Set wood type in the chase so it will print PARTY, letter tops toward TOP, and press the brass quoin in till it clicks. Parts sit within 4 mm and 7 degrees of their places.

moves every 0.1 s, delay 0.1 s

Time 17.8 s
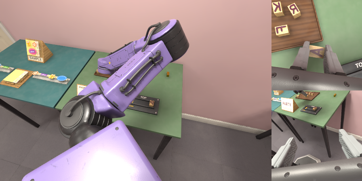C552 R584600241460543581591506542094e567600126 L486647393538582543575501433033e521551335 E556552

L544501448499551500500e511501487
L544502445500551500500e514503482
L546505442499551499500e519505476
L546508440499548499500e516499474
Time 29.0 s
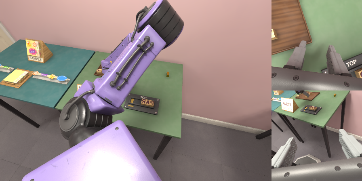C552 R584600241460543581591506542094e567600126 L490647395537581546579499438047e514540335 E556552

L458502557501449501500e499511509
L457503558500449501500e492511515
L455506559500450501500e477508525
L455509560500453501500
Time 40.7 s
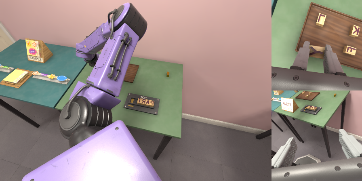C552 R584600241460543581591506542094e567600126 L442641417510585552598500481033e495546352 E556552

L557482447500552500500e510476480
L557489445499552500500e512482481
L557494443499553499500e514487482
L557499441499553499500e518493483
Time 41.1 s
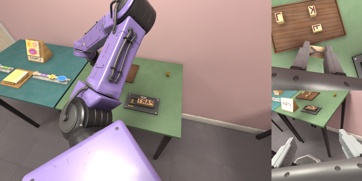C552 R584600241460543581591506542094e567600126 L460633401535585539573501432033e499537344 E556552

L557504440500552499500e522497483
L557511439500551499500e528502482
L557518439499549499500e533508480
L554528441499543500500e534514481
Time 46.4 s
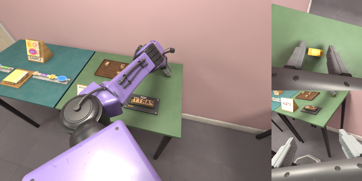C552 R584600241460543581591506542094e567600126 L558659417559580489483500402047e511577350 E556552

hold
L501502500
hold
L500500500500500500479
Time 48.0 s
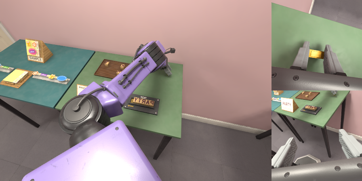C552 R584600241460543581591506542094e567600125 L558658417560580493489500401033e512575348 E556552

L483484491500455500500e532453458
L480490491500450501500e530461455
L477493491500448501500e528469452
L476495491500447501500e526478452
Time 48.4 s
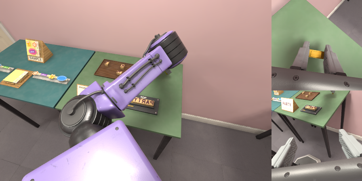C552 R584600241460543581591506542094e567600126 L553652414556579523538500408033e523559337 E556552

L476495490500447501500e519479456
L476496488500447501500
L476496487499447500500
L474498486499448500500
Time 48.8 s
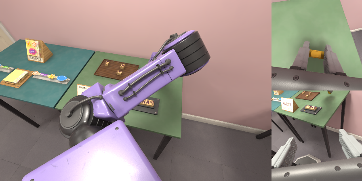C552 R584600241460543581591506542094e567600126 L545650411533580551584500446033e530551322 E556552

L474498486500449500500
L475497485501450500500
L476495482501450500500
L475495478500449500500
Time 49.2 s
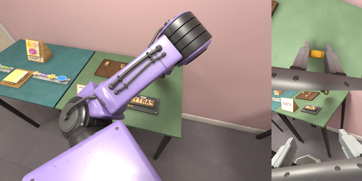C552 R584600241460543581591506542094e567600126 L536649406499579561600500501033e525542321 E556552

L473496475499447500500
L472497473499447500500
L470498471499446500500
L467499467499447500500
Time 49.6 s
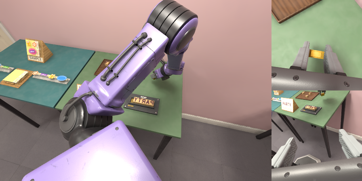C552 R584600241460543581591506542094e567600126 L527648398465579550582500557033e519538327 E556552

L464499463499447499500e497503508
L457499456499454500500
L450499449500463500500
L444501444500476500500
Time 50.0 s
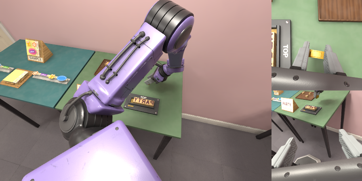C552 R584600241460543581591506542094e567600126 L515648385444580523539500592033e518538329 E556552

L441504442
L445509448e496483484
L454514456
L470513471
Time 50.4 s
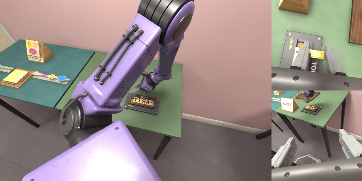C552 R584600241460543581591506542094e567600126 L496649367442580515524500597033e514531325 E556552

hold
hold
L499501499
hold
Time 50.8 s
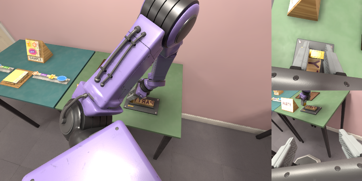C552 R584600241460543581591506542094e567600126 L490652362442580514524500597033e515530323 E556552

hold
L501507501500499500500
L501513501
L501517501
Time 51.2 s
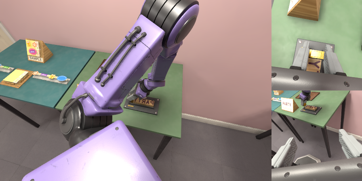C552 R584600241460543581591506542094e567600126 L491653362442580514523500597033e515531323 E556552

L500516501
L500513500
L500510500
L500509499
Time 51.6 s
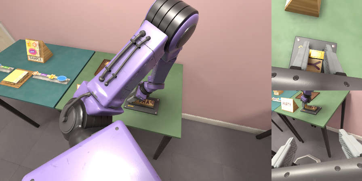C552 R584600241460543581591506542094e567600126 L491658362441580514523500597033e518535325 E556552

L500508500
L500508500
L500511501
hold
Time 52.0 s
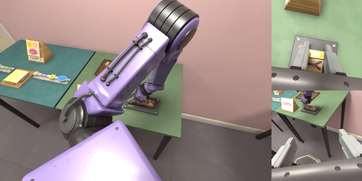C552 R584600241460542581591505542094e567600127 L491659363441579514523499597033e519537327 E556552

hold
hold
L499512501
hold
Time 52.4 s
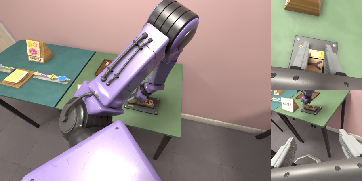C552 R584600241460542581591505542094e567600127 L491659363441579514523500597033e519537327 E556552

hold
hold
L499513501
L499514501
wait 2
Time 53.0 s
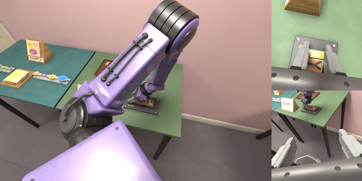C552 R584600241460542581591505542094e567600127 L491659363440579514523500597033e519537328 E556552

hold
L500509500
L500504500
L500502500
L500500500
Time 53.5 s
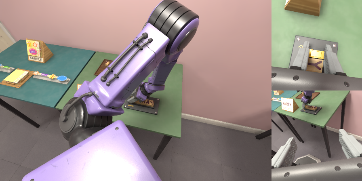C552 R584600241460542581591505542094e567600127 L491659363441579514523500597033e519537327 E556552

hold
hold
hold
L500499500
L500498500
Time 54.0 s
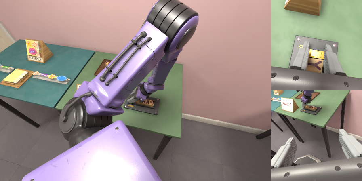C552 R584600241460543581591506542094e567600126 L491659362442580514523500597033e518536326 E556552

hold
hold
hold
L500495500
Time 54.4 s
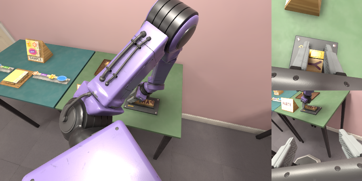C552 R584600241460543581591506542094e567600126 L491659362442580514523500597033e518536326 E556552

L500489500
L500483500
L500481500
L500485500
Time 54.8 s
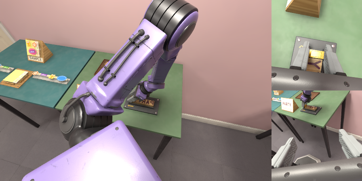C552 R584600241460543581591506542094e567600126 L491656362442580514523500597033e517533325 E556552

hold
hold
hold
hold
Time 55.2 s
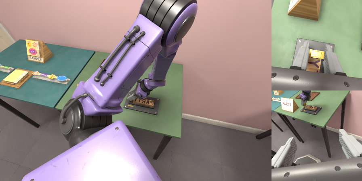C552 R584600241460543581591506542094e567600126 L491652362442580514523500597033e515530324 E556552

L500506500
L500512500
L500516500
L500515500
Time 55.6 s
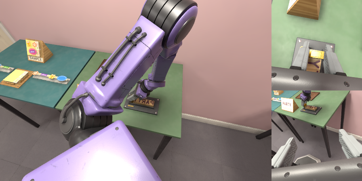C552 R584600241460543581591506542094e567600126 L491655362441580514523500597033e516532324 E556552

L500513500
L500511499
L500509499
L500509500
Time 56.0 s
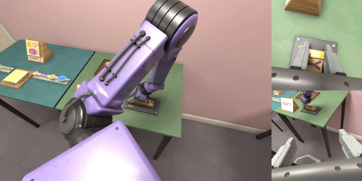C552 R584600241460543581591506542094e567600126 L491659362441580514523500597033e518536326 E556552

L500509500
L500511500
L500511500499501499500
hold
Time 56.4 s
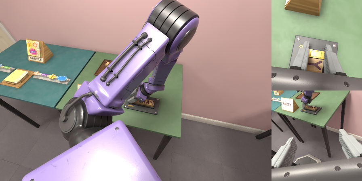C552 R584600241460542581591505542094e567600127 L491659363441579514523499597033e519537327 E556552

L500511500
hold
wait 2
L500507500
L500503500
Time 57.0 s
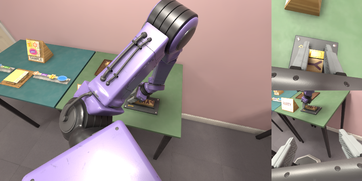C552 R584600241460542581591505542094e567600127 L491659363441579514523500597033e519537328 E556552

L500501500
L500499500
hold
hold
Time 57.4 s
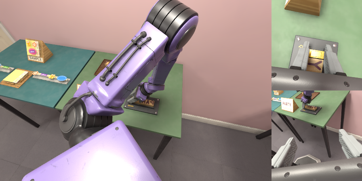C552 R584600241460543581591506542094e567600126 L491659362441580514523500597033e518536326 E556552

hold
hold
L501500500500501500517
hold
hold
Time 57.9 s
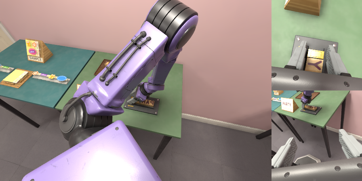C552 R584600241460543581591506542094e567600126 L491659362441580514523500597050e518536326 E556552

hold
L500499500
L499488500
L500474500500500500520e489479489
L502458499e481467481
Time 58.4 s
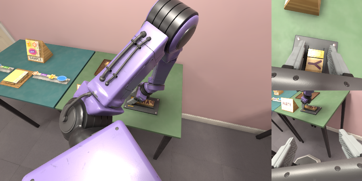C552 R584600241460543581591506542094e567600126 L491659362441580514524500597050e518535326 E556552

L504447498500499500540e475461476
L509441497e471460472
L513441497e471464471
L517448496e476472473
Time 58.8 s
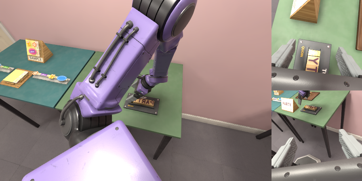C552 R584600241460543581591506542094e567600126 L492643361442580514523500597090e511524319 E556552

L517458496e483480477
L513474496
L507487498
hold
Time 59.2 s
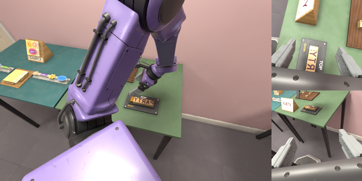C552 R584600241460543581591506542094e567600126 L498628360442580514523500597090e504516311 E556552

hold
hold
hold
hold
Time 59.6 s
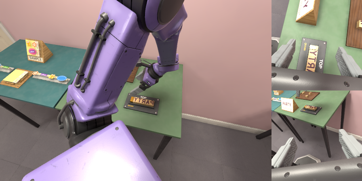C552 R584600241460543581591506542094e567600126 L498627360441580514523500597090e504515310 E556552

hold
hold
hold
hold
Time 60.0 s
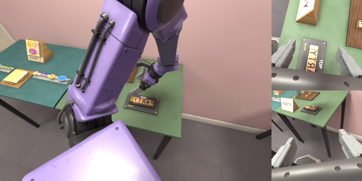C552 R584600241460543581591506542094e567600126 L498627360441580514523500597090e504515310 E556552

hold
hold
hold
hold
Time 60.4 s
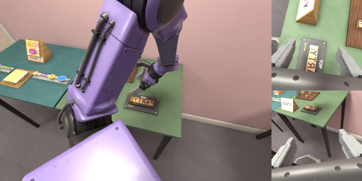C552 R584600241460543581591506542094e567600126 L498627360441580514523500597090e504515310 E556552

done
